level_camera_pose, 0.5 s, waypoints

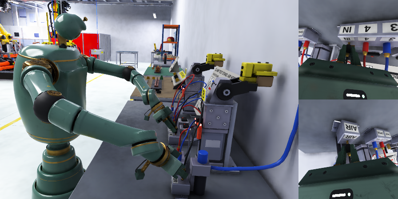R 123 419 605, 61 70 37, -52 0 86, 14. L 142 421 972, 63 70 -33, 48 -1 88, 14. Base. Camera 494, 1 27 96, 100 -3 0
R531605401561570537448500586014 L535605493563570467548499588014 B500500500

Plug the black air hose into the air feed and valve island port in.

R531606401561570537448500586000 L536606493563571467548499588000
